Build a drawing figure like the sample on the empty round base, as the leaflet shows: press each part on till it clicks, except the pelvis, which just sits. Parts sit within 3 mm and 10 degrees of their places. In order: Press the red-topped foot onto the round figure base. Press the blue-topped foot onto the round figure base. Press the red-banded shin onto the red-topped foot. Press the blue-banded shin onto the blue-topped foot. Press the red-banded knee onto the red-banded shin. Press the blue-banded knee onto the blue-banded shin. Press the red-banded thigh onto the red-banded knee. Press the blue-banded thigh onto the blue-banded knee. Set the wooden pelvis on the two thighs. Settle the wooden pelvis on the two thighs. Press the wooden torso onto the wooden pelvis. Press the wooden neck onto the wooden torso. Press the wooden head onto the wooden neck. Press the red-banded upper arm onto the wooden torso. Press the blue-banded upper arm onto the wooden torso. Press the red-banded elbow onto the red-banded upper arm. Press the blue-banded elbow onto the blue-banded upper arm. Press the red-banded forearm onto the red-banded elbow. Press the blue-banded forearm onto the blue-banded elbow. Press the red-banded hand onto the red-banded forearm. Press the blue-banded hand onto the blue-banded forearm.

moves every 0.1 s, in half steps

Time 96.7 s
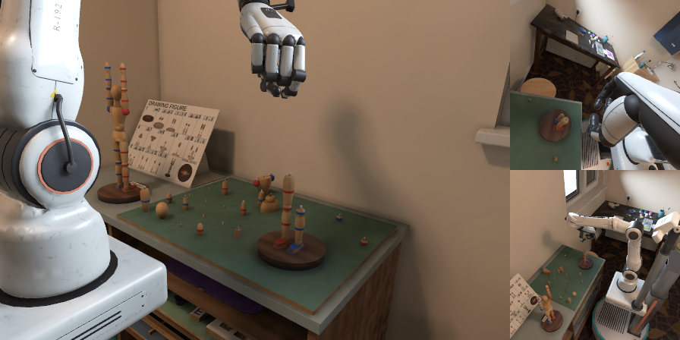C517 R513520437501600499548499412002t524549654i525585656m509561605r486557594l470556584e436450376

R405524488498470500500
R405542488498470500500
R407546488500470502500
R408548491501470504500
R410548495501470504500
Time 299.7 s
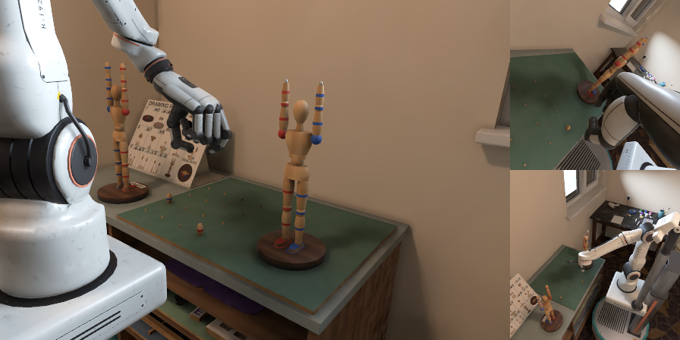C517 R471560452502600499597498476014t524542654i524592657m509562605r486557593l470555585e430449364

R500608498502506500500
R502608498502506500500
R500606498502506502500
R501600496502506502500
R501594496502506500500
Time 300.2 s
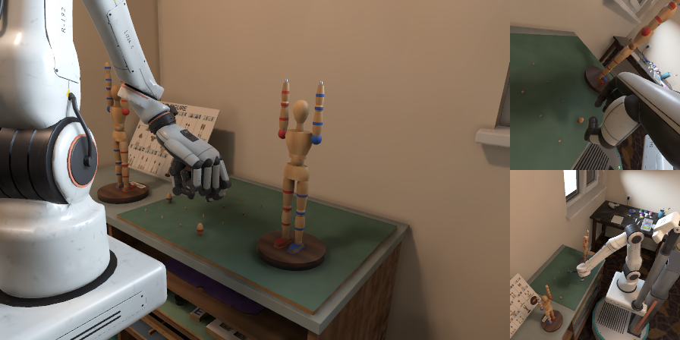C517 R471589453501600500595499470014t524542654i524592657m509562605r486557593l470555585e431452386

R501574496502504500500
R501550496
R503524496
hold
R500500498
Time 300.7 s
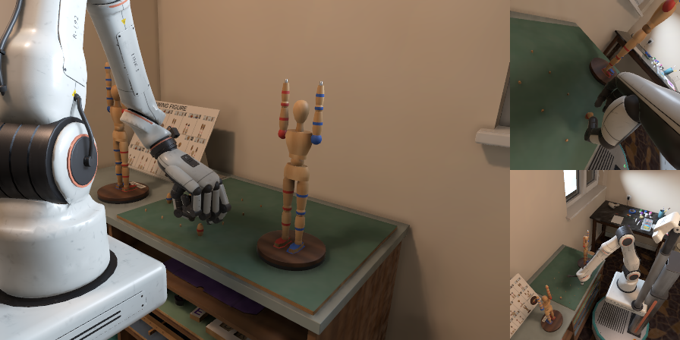C517 R472601452501600500595499468014t524542654i524592657m509562605r486557593l470555585e432455396

hold
hold
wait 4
R501516496
R503530496
R502532498
